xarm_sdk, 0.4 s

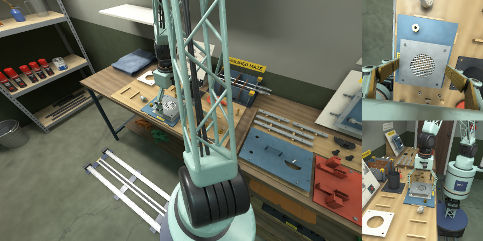R 464 -387 56, 0 0 -100, 0 -100 0, 155. Base. Camera 24 145 678, 37 -56 -74, -83 -55 0
arm.set_servo_cartesian([464.1, -387.4, 56.2, -179.8, 0.3, 0.2])
arm.set_gripper_position(749)
base.move(0.0, 0.0, 0.0)

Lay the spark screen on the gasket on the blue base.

arm.set_servo_cartesian([464.5, -387.8, 51.2, -180.0, 0.1, 0.2])
arm.set_gripper_position(720)
base.move(-0.1, -0.1, 0.0)
